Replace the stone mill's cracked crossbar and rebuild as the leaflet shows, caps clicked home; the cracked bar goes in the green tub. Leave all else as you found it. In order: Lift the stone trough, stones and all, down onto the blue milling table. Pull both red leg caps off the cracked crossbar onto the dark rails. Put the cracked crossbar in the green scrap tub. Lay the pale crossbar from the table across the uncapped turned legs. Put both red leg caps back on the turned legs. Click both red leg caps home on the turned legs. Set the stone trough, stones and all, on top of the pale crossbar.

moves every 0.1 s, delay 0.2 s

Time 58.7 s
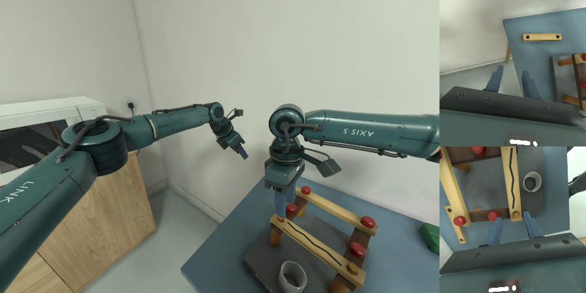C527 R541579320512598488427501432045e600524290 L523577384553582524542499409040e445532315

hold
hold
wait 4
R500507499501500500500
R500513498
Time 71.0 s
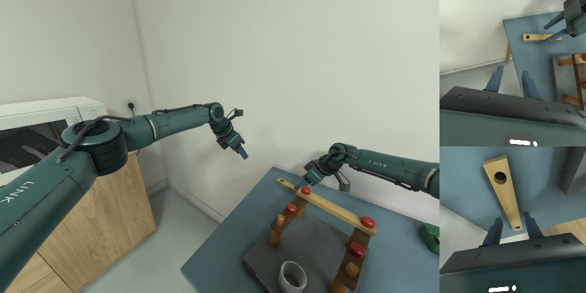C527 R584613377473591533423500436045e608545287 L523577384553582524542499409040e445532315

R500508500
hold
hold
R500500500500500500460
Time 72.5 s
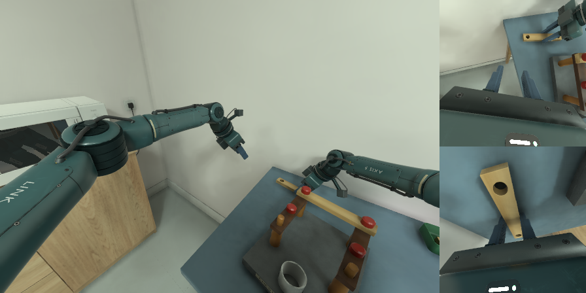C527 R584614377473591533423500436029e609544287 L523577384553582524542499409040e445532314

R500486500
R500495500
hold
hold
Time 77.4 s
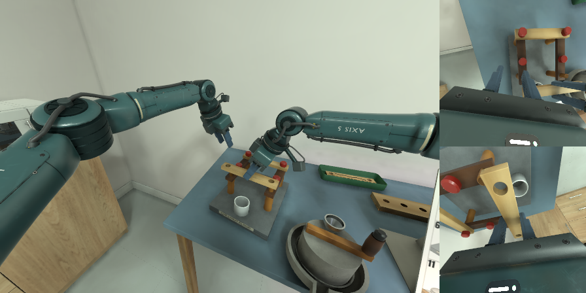C527 R524578354464590524444500417029e599522290 L507565385534590525565497424040e442522312

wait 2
R500500501 L500500501
hold
R500500501
hold
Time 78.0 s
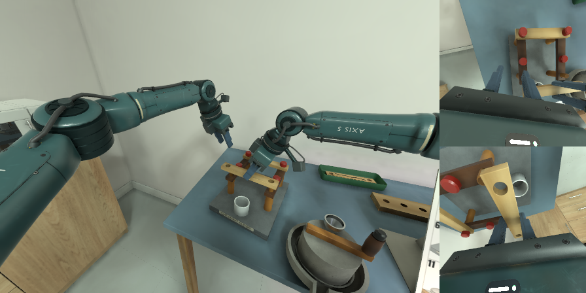C527 R524578354464590524444500417029e599522290 L507565386534590525564497424040e442522312

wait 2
R504501506
R508502512
R509503514
R508503513500501500500
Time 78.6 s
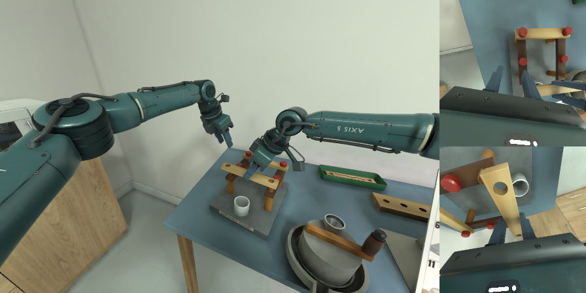C527 R524578355464590524444500417029e599523290 L507565385534590525564497424040e442522312

R505506508
R502510503
R500512501
R500512500
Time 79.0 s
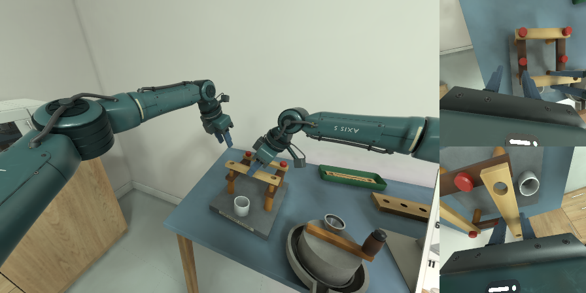C527 R528581360465590524444500417029e598525292 L507565385534590525564497424040e442522312

R500513499
R500513500
R500512500
R500511500
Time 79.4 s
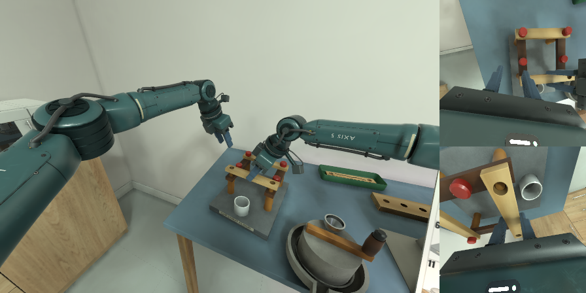C527 R528586360464590524444500417029e598528292 L507565385534590525564497424040e442522312

R500507500
hold
hold
R500502500500500500516
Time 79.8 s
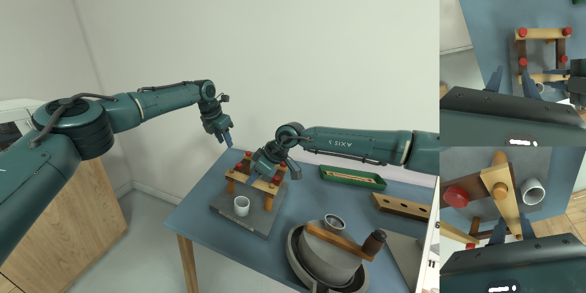C527 R528589360465590524444500417029e598529293 L507565385534590525564497424040e442522312

Re500497499
hold
hold
R500498500
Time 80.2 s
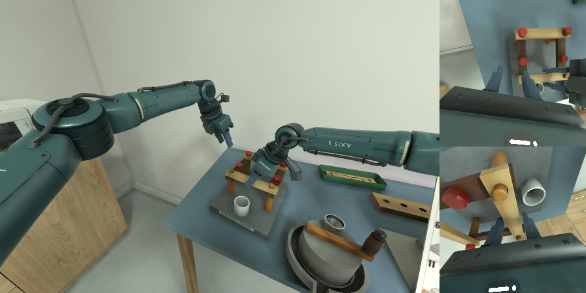C527 R528590360465590525444500417045e598528292 L507565385534591525564497424040e442522312

R500490500
R500480500500499500495
R503473499501493497500
R507471499502486493500
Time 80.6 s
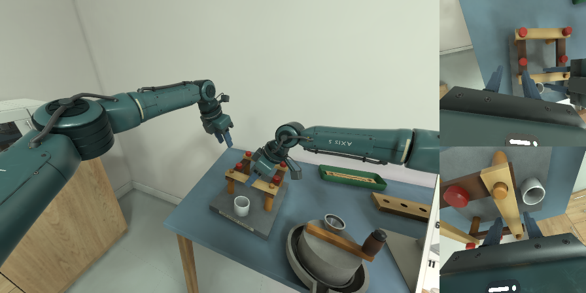C527 R528587360465590524444500417045e598527292 L507565385534591525564497424040e442522312

R511478498502479490500
R514486498502474488500
R516494499502471486500
R516497500503471486500 L502501500501499500500
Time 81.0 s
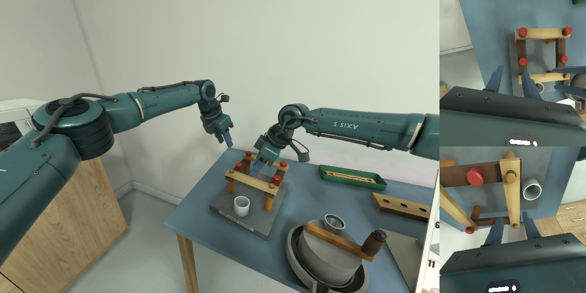C527 R531577359470593519465508407040e596523292 L507565385534590525564497424040e442522312

R516500501503471486500 L507507500503495499500e498496499
R516501502504472486500 L515514499505491497500e497496499
R516502502504471485500 L527522498508485495500e502496499
R516502502503472485500 L533526497510482494500e509496499
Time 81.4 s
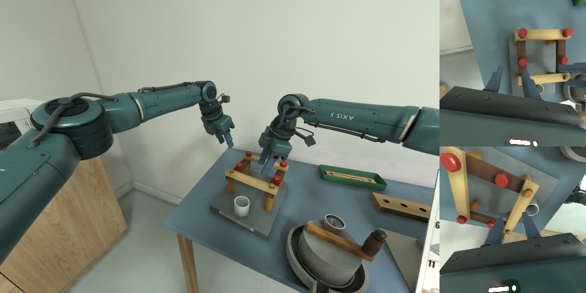C527 R538576360483598512509514401040e593523294 L509567385534589529568498427040e441521312

R517502503503473485500 L526525497508486495500e511497499
R517503504504472485500 L514521498504492496500e508500500
R515504504504472485500 L504512500
R515506504503473486500e500495498
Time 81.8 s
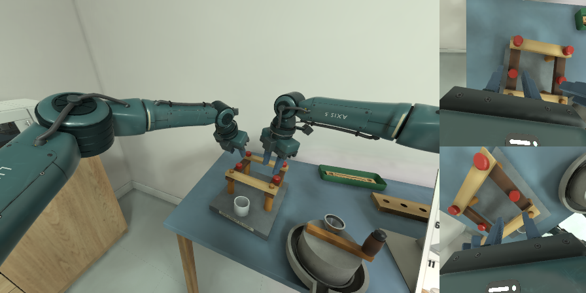C527 R544576360498599513546513412040e592521294 L520577384532583545581501441040e444520312

R513509503502477488500
R509511502502483491500
R504508501501491495500 L500500500
hold
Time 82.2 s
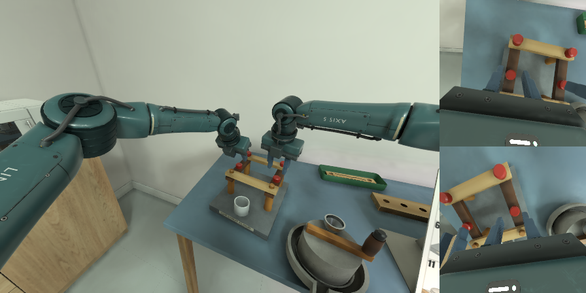C527 R551580362513597520580502440040e592520293 L521579384532582547583500444040e445520312

R500500500
R500500500500500500500
R500501500 L500501500
R501506501501500500500 L500507500501499500500
R501512502 L500513500
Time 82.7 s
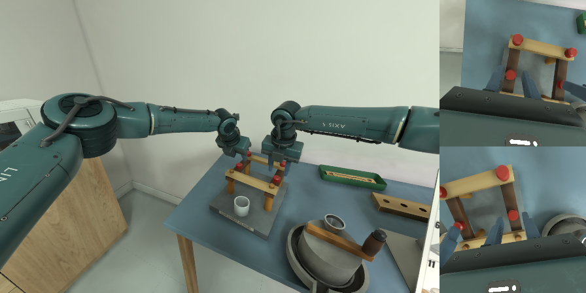C527 R552581362514597521583500444040e592521294 L521580384532582547583500444040e445520312

R501515501501500500500 L500515499
R500514500 L500514499
R500513500 L499514500
R500511501 L500512500
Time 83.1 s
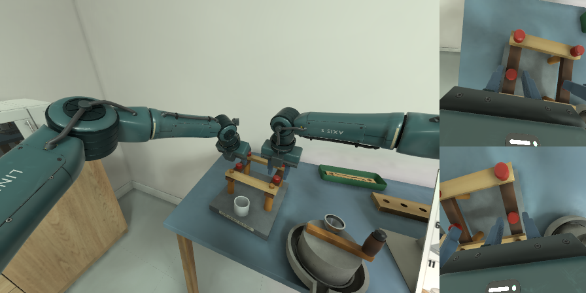C527 R552587363514596522583501444040e593523294 L521585384532582548583500444040e445522312

R500507500 L500507500
hold
L500500500
R500500500500500500460 L500500500499500500460
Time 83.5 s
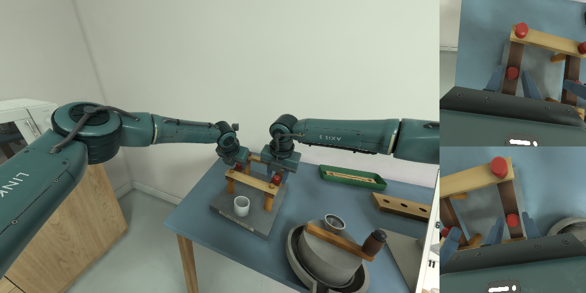C527 R552590363514596522583501444040e593524294 L521589384532582548583500444040e446524313

hold
L500500500500500500500
hold
hold
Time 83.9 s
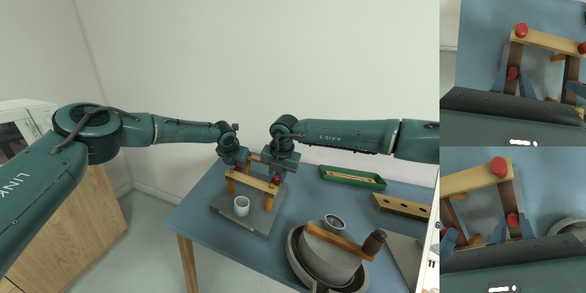C527 R552590363514596522583501444026e593524294 L521589384532582547583500444026e446524313

hold
R500490501 L500491500
R500480500 L499481500
R498475496 L498475496
R495478491 L495477492e491482494
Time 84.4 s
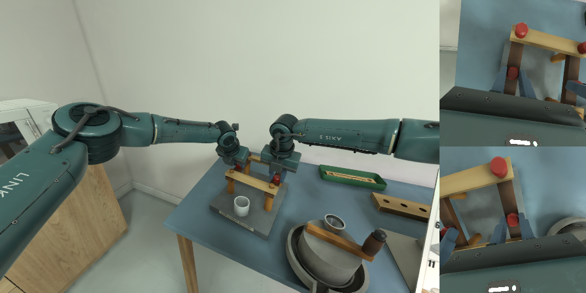C527 R552588363514596522583501444026e593524294 L521587384532582548583500444026e445524313

R488486482 L488486482e482479492
R482495474 L482495473e474479490
R482501473 L482501472e475483491
R486502479 L487502478e482488493
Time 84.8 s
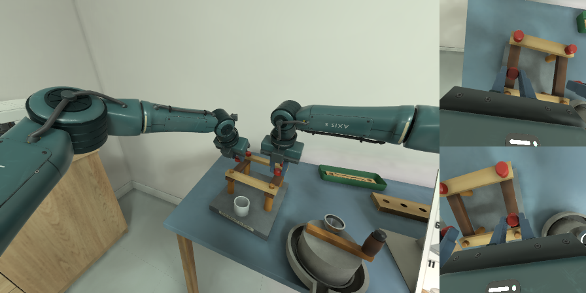C527 R548579357514596523583501444026e594519292 L517578379532582548583500444026e438515309

R493501489 L493502489
L498501497
hold
hold
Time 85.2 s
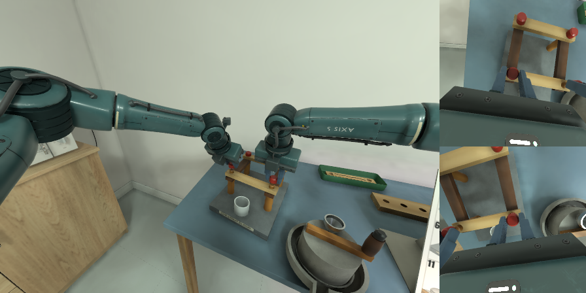C527 R544580350514596523583501444026e594518291 L512579371532582548583500444026e433511308

R499506500 L501505500
R498511500 L501510501
R498513501500500499500 L500513501
R500511501 L500511500
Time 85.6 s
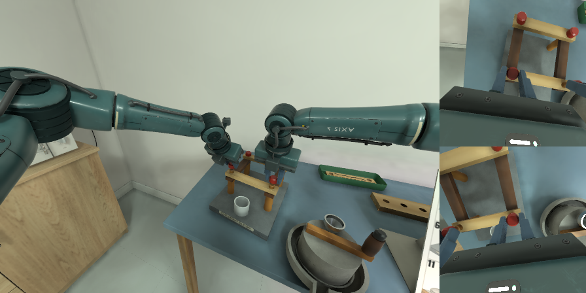C527 R543581350514596522583501444026e594519292 L512580371532582548583500444026e433513308

R500506500
L500502500
R500500500
hold
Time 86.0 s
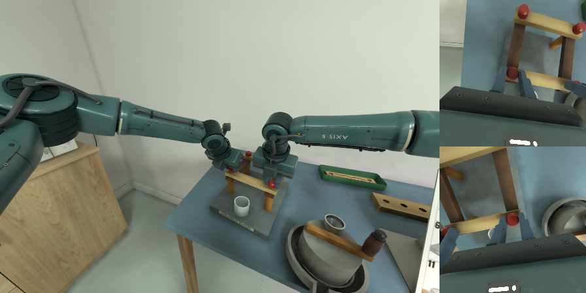C527 R543585350515596523583500444026e593520293 L512584371532582548583500444026e434514309

hold
hold
R500500500500500500510 L500500500500500500510
R500500500500500500508 L500500500500500500508
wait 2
R500498500 L500498500
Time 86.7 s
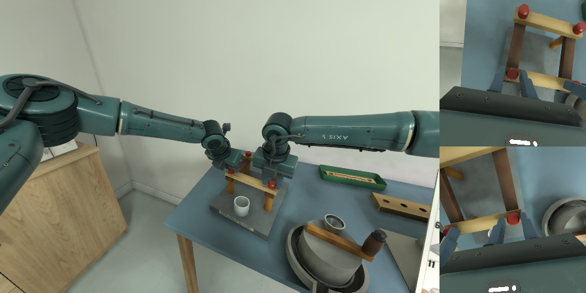C527 R543585350515596523583500444034e594520292 L512584371532582548583500444034e434514309

R500494500 L500494500
R500490500 L500491500
R500489500 L500490500
R506493498 L496492504
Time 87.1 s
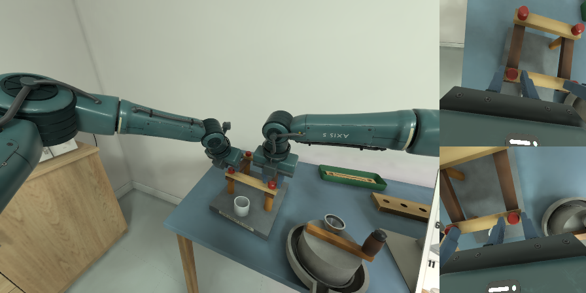C527 R543583350515596523583500444034e594519292 L512582371532582547583500444034e433513308

R516498496 L488497511
R518505495 L487505512e494505501
R510512498 L493512507e499505502
R503516499 L499516502e502506503
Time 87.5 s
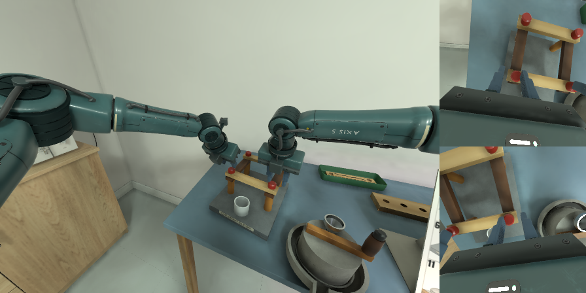C527 R548582349515596523583500444034e598519290 L509581375532582548583500444034e431514308

R501521499 L500520500e503507503
R502523500 L500523500
R502523500 L499523500
R502518500e496502503 L499518500
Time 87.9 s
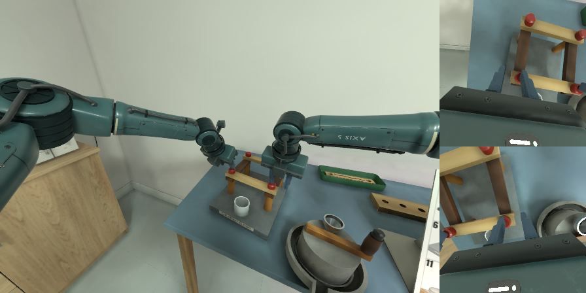C526 R548583350514596526583503444034e599520291 L509582376534580549583499444034e431515310

R502508500 L499508500
R502501500 L500501500
R502495500 L500495501
R495493502 L504492496
